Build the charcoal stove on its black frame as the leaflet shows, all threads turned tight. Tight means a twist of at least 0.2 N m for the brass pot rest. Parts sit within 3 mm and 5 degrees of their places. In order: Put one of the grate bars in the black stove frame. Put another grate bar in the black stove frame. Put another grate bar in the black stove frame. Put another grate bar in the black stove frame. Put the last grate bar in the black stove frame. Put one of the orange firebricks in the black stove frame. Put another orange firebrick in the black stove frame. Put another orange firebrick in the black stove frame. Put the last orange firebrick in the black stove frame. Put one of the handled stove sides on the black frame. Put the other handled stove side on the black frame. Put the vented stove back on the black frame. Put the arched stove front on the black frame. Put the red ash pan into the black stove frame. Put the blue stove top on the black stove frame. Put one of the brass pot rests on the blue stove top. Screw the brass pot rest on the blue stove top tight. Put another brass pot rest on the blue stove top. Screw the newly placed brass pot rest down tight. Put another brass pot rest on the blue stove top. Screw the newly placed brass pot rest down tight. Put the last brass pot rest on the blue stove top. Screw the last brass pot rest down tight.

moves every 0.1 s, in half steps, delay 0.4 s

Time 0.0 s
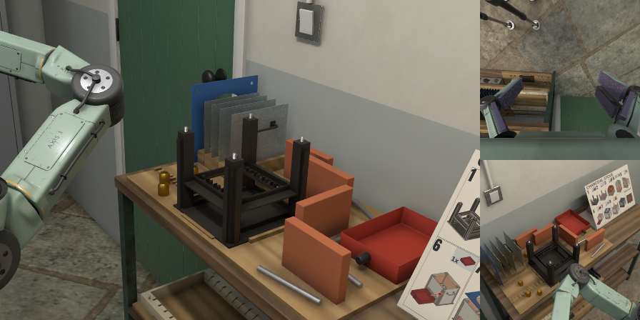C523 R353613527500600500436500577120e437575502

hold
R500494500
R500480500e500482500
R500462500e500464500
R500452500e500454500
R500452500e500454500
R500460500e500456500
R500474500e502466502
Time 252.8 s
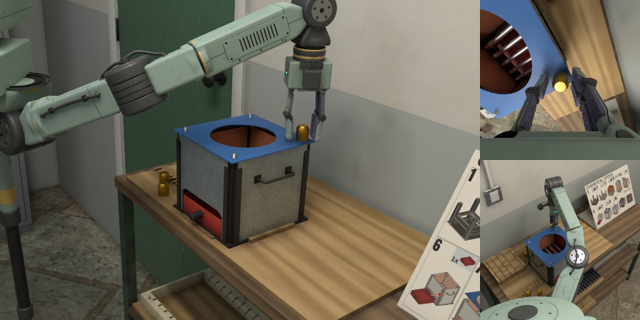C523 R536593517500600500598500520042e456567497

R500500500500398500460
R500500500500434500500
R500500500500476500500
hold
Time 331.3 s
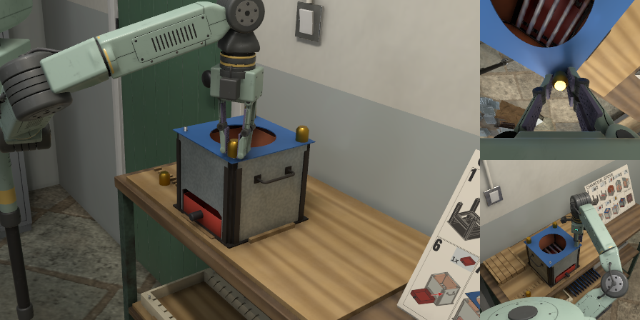C523 R501592490500600500591500458025e419561468

R502506498500608500500e502506498
R502504498500610500500
R500504498500608500500e500502498
R500504498500608500500
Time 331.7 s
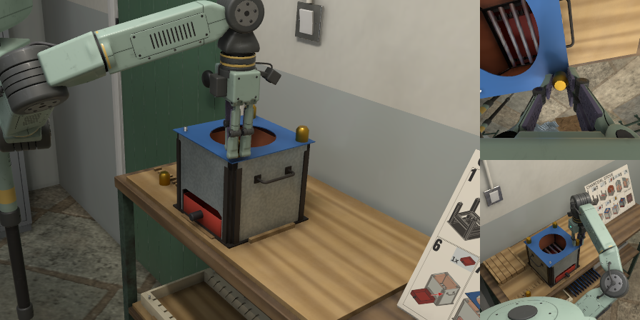C523 R501592490500600500534500406025e418559469

R500504498500608502500e504508496
R500504498500610502500
R500504498500608502500e502502500
R500504498500610502500e502502500
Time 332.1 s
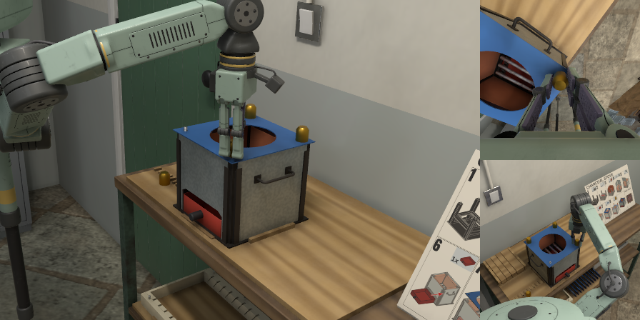C523 R502592490500600500458501409025e418559469

R500504498500608502500e504508498
R500506498500610502500e502502500
R500504498500610502500
R500504498500610502500e500498502
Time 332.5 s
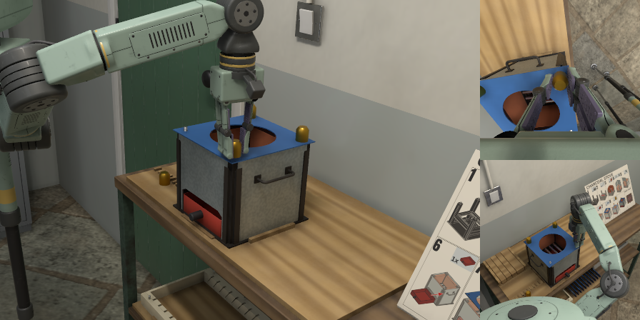C523 R502592490500600500406501465025e418559469

R500506500500604502510
R500506500500566502508e500500500
R500504500500526500500
hold
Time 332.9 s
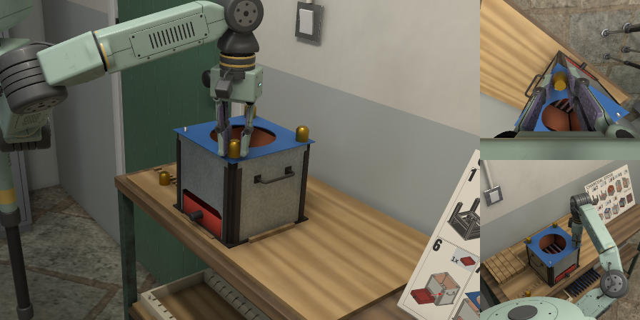C523 R502592490501600500409500541025e418558469

hold
hold
hold
R500500500500454500509
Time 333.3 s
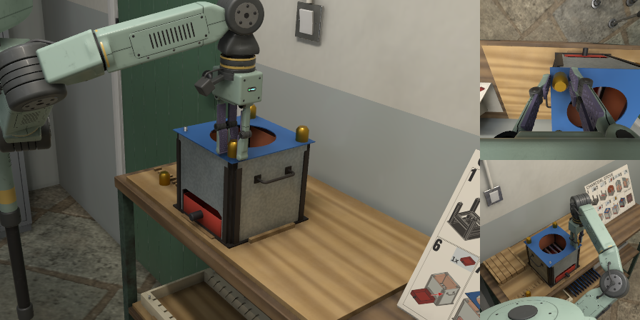C523 R502593490500600500439500579033e418558469

R500500500500408500500
R500500500500388500500
R500502500500390502500
R500500500500390500500
R500500500500386500500
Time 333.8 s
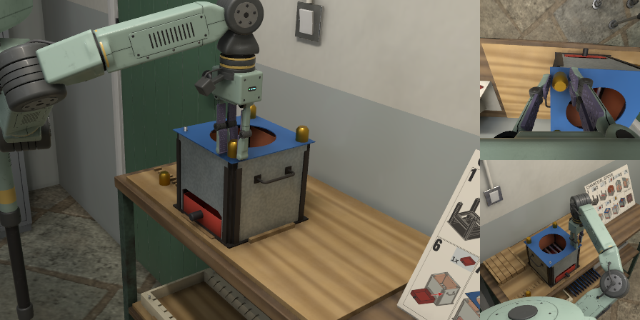C523 R501593490500600500430500571034e418559469

R500500500500386500500
R502500500500388500500e508512497
R500502500500390500500
R500500500500386500500e502506500
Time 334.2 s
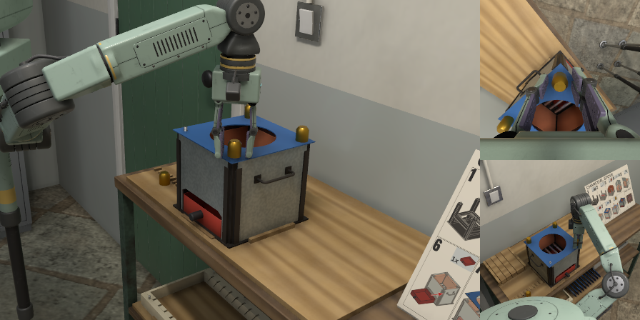C523 R502593490500600500400500499042e421565467

R500500500500386500500e498496502
R500500500500388500500
R500500500500388500500e496494500
R500502500500388500500
